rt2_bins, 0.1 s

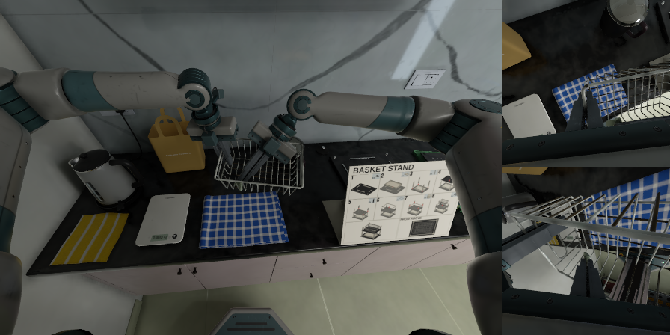R 487 25 1116, -28 58 -76, -32 -81 -50, 3. L 576 79 1107, 14 -17 -98, -17 -97 15, 5. Base. Head 0 46. Camera 137 0 1531, 69 0 -72, 0 -100 0

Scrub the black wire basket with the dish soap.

0 126 115 127 115 130 134 255 128 128 128 128 128 128 255 128 128 128 128 128
